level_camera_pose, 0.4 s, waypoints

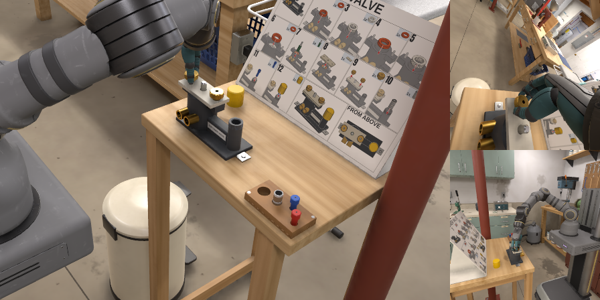R -29 543 938, 0 100 0, 3 0 100, 19, tips 12 23 104, 20 55 105, 4 55 105. Base. Camera 644, 5 62 79, 100 -7 0
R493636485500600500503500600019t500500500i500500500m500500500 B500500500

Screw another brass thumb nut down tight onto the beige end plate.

R493636485500600499544500590004t503526490i498487495m500488495
